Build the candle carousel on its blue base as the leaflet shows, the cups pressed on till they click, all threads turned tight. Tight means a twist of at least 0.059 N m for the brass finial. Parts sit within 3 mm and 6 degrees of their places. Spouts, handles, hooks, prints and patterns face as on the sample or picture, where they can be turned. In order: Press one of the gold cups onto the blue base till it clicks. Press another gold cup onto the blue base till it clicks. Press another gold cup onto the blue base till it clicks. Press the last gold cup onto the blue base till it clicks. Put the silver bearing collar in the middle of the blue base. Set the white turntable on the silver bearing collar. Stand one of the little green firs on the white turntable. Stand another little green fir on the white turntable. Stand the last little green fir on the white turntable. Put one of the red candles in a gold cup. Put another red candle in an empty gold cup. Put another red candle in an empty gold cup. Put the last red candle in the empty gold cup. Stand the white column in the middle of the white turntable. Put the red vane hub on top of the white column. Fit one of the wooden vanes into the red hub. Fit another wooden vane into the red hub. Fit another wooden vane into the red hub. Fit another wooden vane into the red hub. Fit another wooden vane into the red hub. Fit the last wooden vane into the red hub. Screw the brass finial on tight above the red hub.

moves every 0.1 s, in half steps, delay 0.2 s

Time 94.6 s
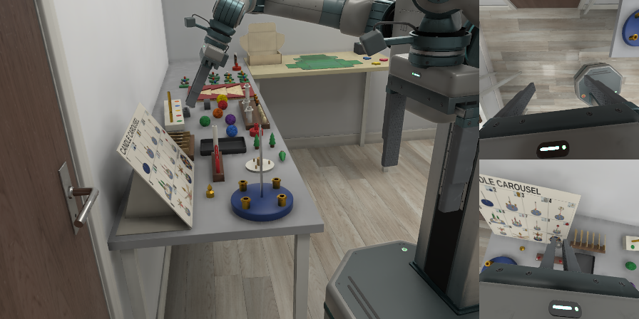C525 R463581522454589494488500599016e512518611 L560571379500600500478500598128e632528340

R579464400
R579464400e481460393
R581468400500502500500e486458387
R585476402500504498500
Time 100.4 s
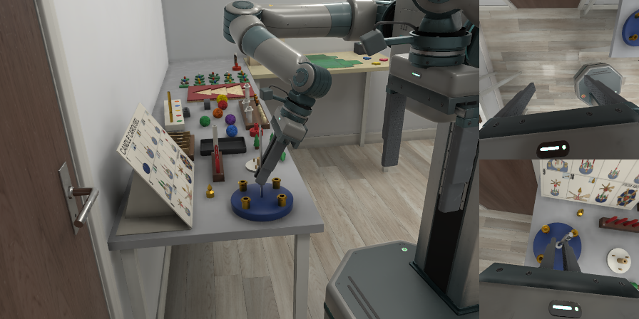C525 R507617470455589497493500600016e502532545 L560571379500600500478500598128e632528340

R502520502
R502508502
hold
hold
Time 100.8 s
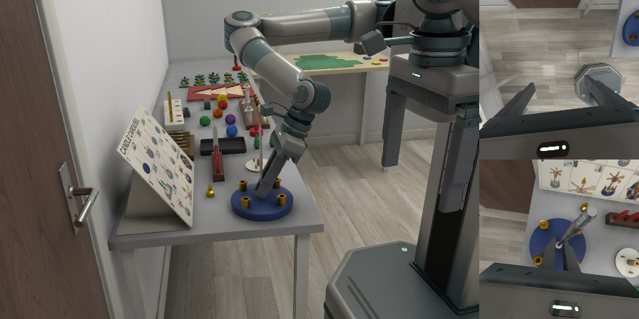C525 R507625470455589497493500600016e502537544 L560571379500600500478500598128e632528340

R502498502500500500512
hold
hold
hold
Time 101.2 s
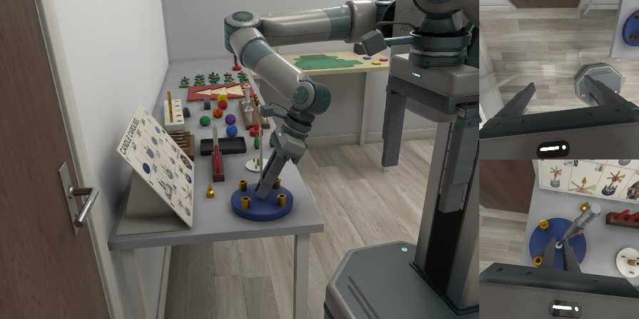C525 R507625470455589497493500600028e502537544 L560571379500600500478500598128e632528340

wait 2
R508480504
R518460505
R530440505
R538432508500502500500
R548436530500508500500
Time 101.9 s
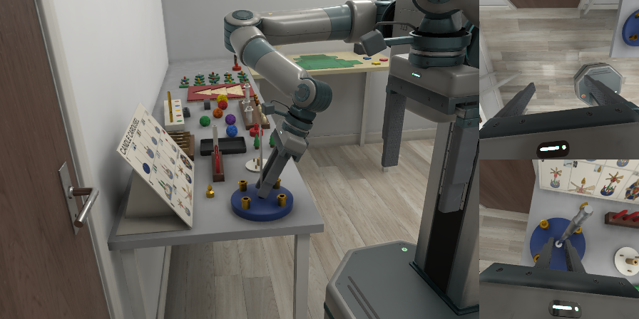C525 R508623471455589497493500600028e502536544 L560571379500600500478500598128e632528340

R555444557500518498500
R555456589500526498500
R544464610500532498497
R510482622502534500500
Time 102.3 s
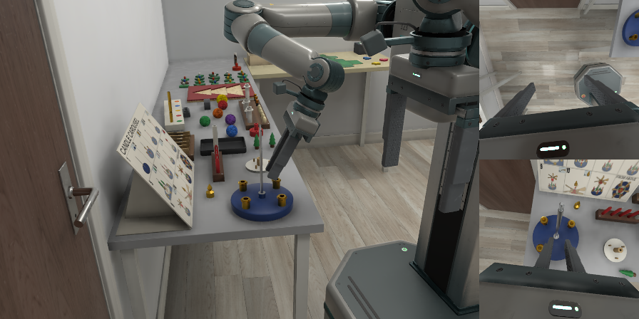C525 R516612474455589498497500600028e502529544 L561571379500600500478500598128e632528340

R476500627502534500500
R450516629502532500500
R444524629502532500500
R450532627502532502500e502516620
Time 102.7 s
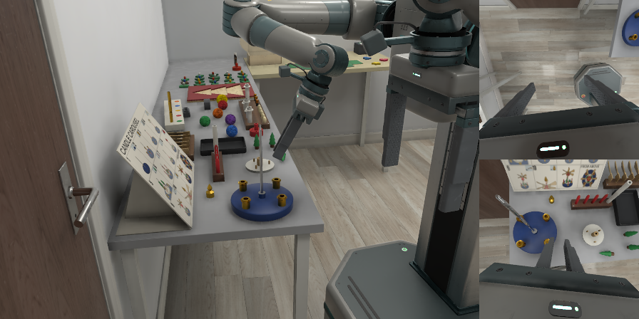C525 R519608493455589507515500599025e500528556 L561571379500600500478500598128e632528340

R464540622502530504500e507522604
R477542605502526504500
R488540585502522504500
R497536554
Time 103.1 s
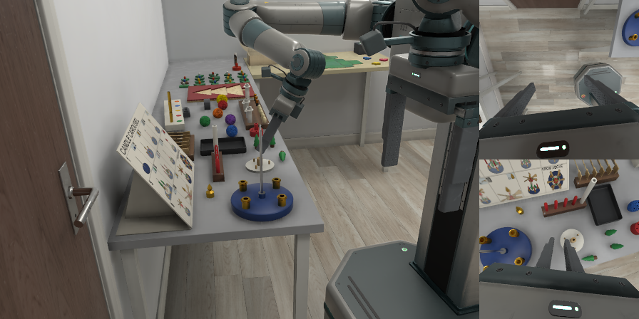C525 R510614515457589515533500594025e501531576 L560571379500600500478500598128e632528340

R500532532
R501520514
hold
hold
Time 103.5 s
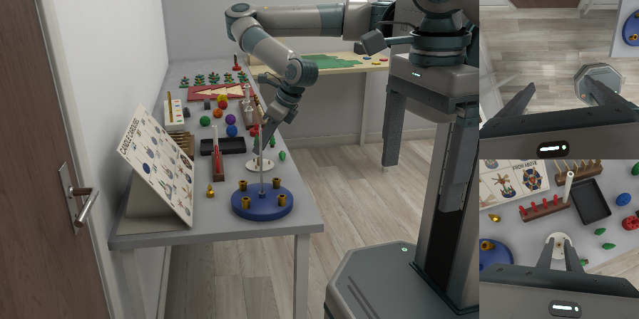C525 R509620526457588520542500591025e502535585 L561571379500600500478500598128e632528340

hold
hold
R500514502498500500500
R498528502
R500534502
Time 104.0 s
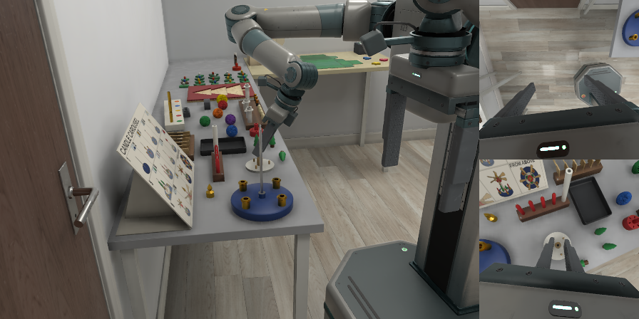C525 R509622527457588520542500591025e502537586 L561571379500600500478500598128e632528340

R500528502
R502518502
hold
hold
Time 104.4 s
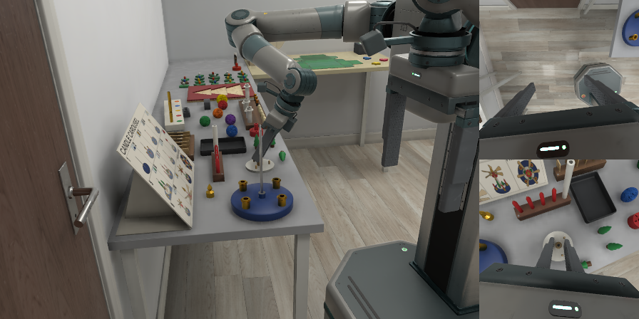C525 R508626527457588520542500591025e502540586 L560571379500600500478500598128e632528340

R500500500500502500474
hold
hold
R502498502
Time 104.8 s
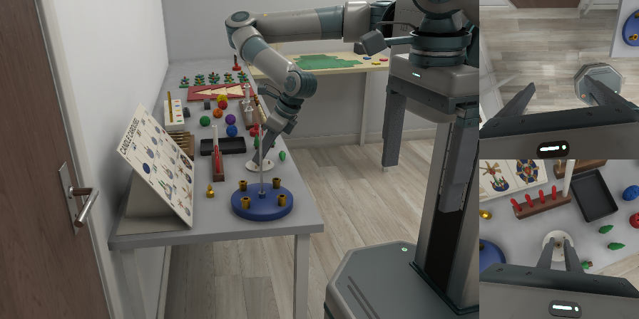C525 R508628527458588520542500591017e502541586 L561571379500600500478500598128e632528340

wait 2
R502476498
R502452490
R501422474
R500402458
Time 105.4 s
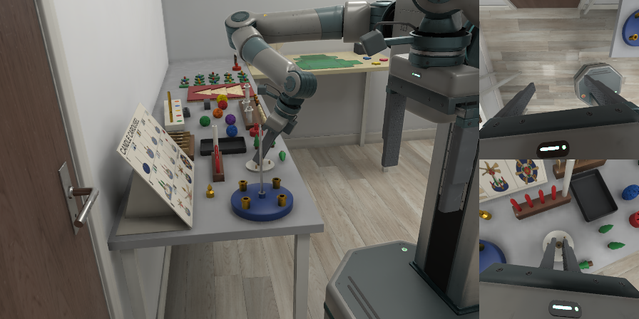C525 R509627526458588520543500590016e502541585 L560571379500600500478500598128e632528340

R499388448e496418456
R501384442e501392444
R501384438e509378437
R503386432e513386435
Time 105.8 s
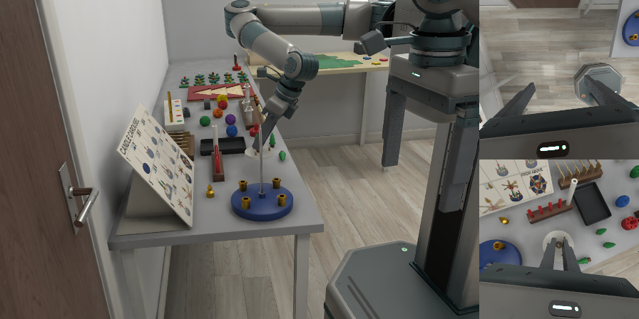C525 R508612520458588520543500590016e501530580 L561571379500600500478500598128e632528340

R502390426e515408437
R502394420e517426433
R500398416e526412429
R500398414e534404426
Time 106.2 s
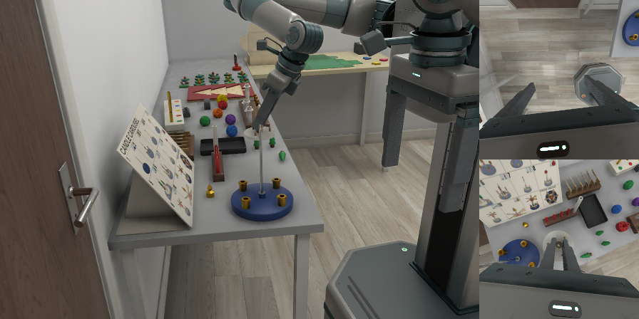C525 R508593509458588520543500590016e503511570 L561571379500600500478500598128e632528340

R500400412498502502500e536414426
R501408408e532438424
R501436402e526466415
R501468398500500500500
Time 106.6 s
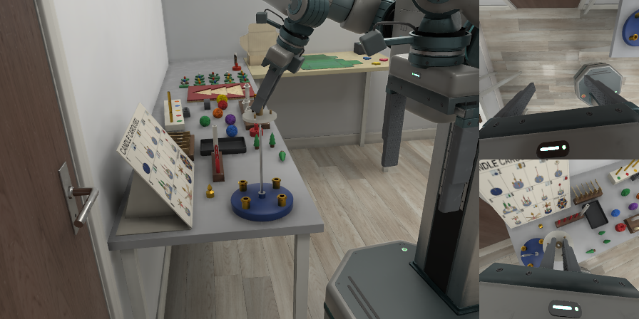C525 R508576494458588521543500590016e508496557 L561571379500600500478500598128e632528340

R500494412
R501508436
R500512464
R501512486
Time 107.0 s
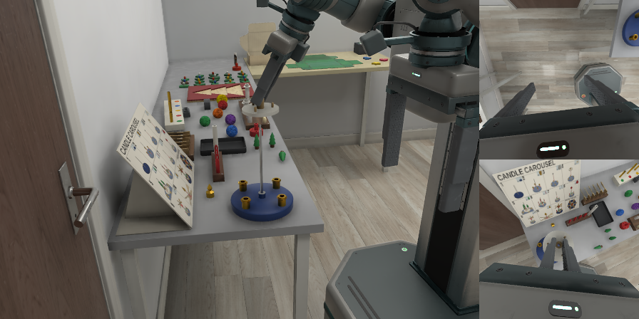C525 R508568476458588521544499590016e512492542 L560571379500600500478500598128e632528340

R502510496
R502508500
hold
R500502502
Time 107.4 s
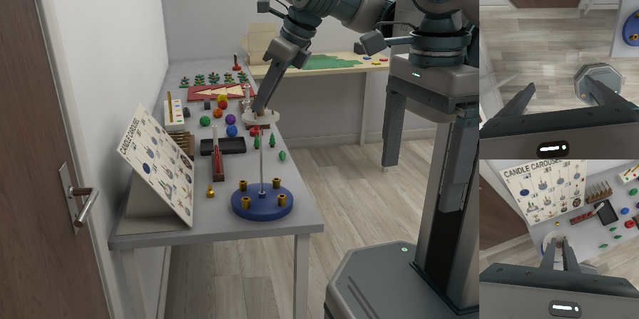C525 R507570472458588521544500590016e512494538 L561571379500600500478500598128e631528340

R500500502
hold
hold
R500502500
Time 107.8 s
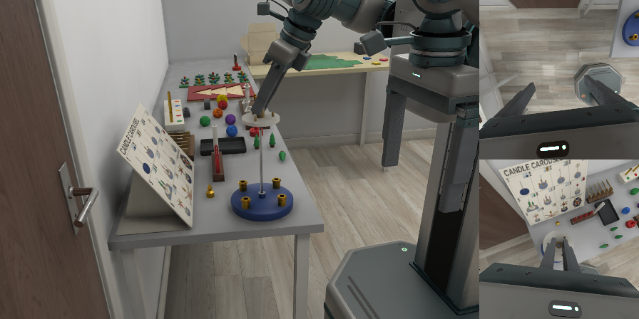C525 R507571471458588521544500590016e512494538 L561571379500600500478500598128e632528340

R500508500
R500512500
R500514500
R500516502
R502514502
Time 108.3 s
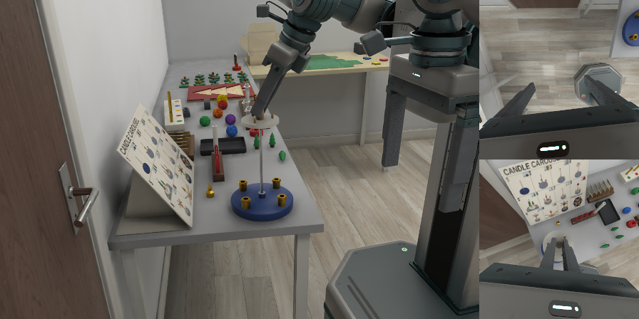C525 R507572471458588521544500590016e512495537 L561571379500600500478500598128e632528340

R502510504
hold
hold
hold
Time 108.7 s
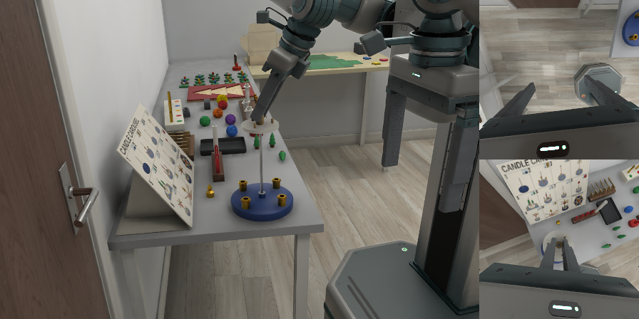C525 R507575471458588521544500590016e511497537 L560571379500600500478500598128e632528340

R500500502
R500502502
R500506504
R502510504
R502512504
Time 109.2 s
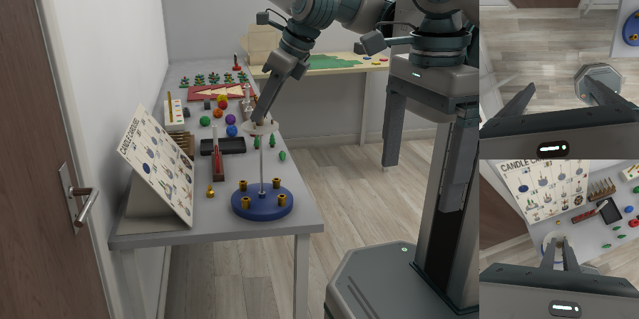C525 R507576471458588521544500590016e511497537 L561571379500600500478500598128e632528340

R502512502
hold
hold
hold
